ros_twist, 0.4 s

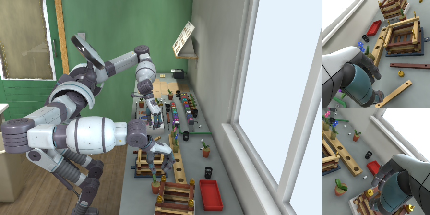R 564 -615 220, 1 0 -100, 90 43 1, 30, tips 21 33 153, 34 83 154, 9 83 154. L 546 -46 132, 0 0 -100, -62 79 0, 29, tips 21 -32 154, 33 -82 155, 9 -82 155. Base. Camera 507 -1596 976, 5 91 -42, 100 -4 3

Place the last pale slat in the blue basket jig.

right_twist: {linear: {x: 0.000, y: 0.000, z: 0.000}, angular: {x: 0.00, y: 0.00, z: 0.00}}
right_gripper: {position: 0.030}
right_thumb: {thumb_x: 0.000, thumb_y: 0.000, thumb_z: 0.000}
right_index: {index_x: 0.000, index_y: 0.000, index_z: 0.000}
right_middle: {middle_x: 0.000, middle_y: 0.000, middle_z: 0.000}
left_twist: {linear: {x: 0.002, y: -0.001, z: 0.000}, angular: {x: 0.00, y: -0.01, z: 0.27}}
left_gripper: {position: 0.022}
left_thumb: {thumb_x: 0.000, thumb_y: -0.006, thumb_z: -0.001}
left_index: {index_x: 0.000, index_y: 0.003, index_z: -0.001}
left_middle: {middle_x: 0.000, middle_y: 0.004, middle_z: -0.001}
cmd_vel: {linear: {x: 0.000, y: 0.000}, angular: {z: 0.000}}
